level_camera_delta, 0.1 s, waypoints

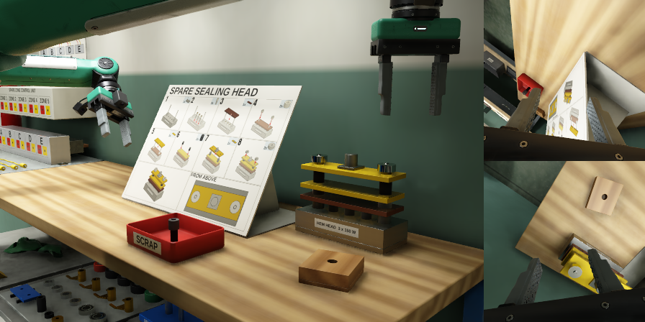R 242 41 702, -1 100 -1, -100 -1 3, 60. L -305 135 1173, 28 72 -64, 54 43 72, 60. Base. Camera 278, 0 17 99, 100 1 0

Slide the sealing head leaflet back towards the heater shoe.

R500500501501501500501 L481485487512496507500 B500500500
